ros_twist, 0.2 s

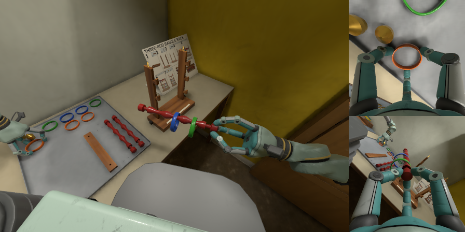R 342 -59 248, 16 99 4, 95 -16 26, 20, tips 0 -18 146, 15 9 146, -16 9 146. L 249 731 19, 0 0 -100, 83 -55 0, 64, tips 0 40 146, 35 -20 146, -35 -20 146. Base. Head 12 48. Camera 100 18 552, 65 14 -75, 21 -98 0

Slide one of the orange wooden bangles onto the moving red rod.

right_twist: {linear: {x: 0.000, y: 0.000, z: 0.000}, angular: {x: 0.00, y: 0.00, z: 0.00}}
right_gripper: {position: 0.005}
right_thumb: {thumb_x: 0.000, thumb_y: 0.000, thumb_z: 0.000}
right_index: {index_x: 0.000, index_y: 0.000, index_z: 0.000}
right_middle: {middle_x: 0.000, middle_y: 0.000, middle_z: 0.000}
left_twist: {linear: {x: 0.001, y: -0.002, z: 0.006}, angular: {x: 0.00, y: 0.00, z: 0.00}}
left_gripper: {position: 0.048}
left_thumb: {thumb_x: 0.000, thumb_y: -0.018, thumb_z: -0.005}
left_index: {index_x: -0.021, index_y: 0.012, index_z: -0.005}
left_middle: {middle_x: 0.021, middle_y: 0.006, middle_z: -0.005}
cmd_vel: {linear: {x: 0.000, y: 0.000}, angular: {z: 0.00}}
head: {pan: 0.00, tilt: 0.00}
